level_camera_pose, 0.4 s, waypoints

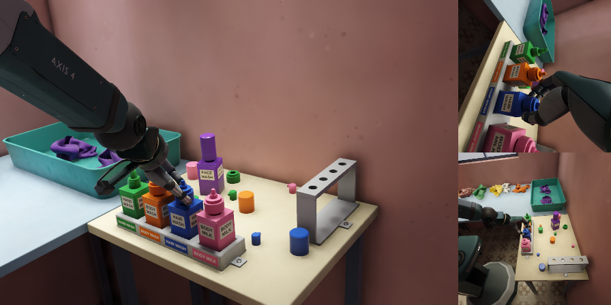R -116 355 736, 51 84 16, -30 0 95, 34, tips 15 22 125, 24 71 126, 7 71 126. Base. Camera 1269, -3 35 93, 100 7 0
R471589434551584516470500595034t500500500i500500500m500500500 B500500500

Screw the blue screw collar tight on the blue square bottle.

R471589434526597501502499600016t501511498i499493499m500494498
